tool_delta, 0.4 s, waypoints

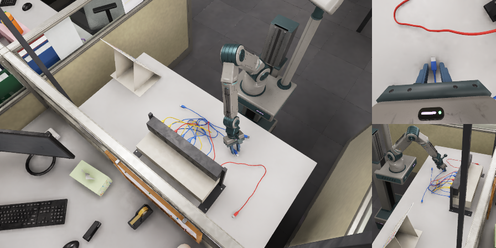R 237 1408 587, 18 91 -38, -91 0 -42, 28. Base. Camera 1431, -3 88 48, 100 4 0

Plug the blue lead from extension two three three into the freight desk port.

R497500506500500499500 B500500500
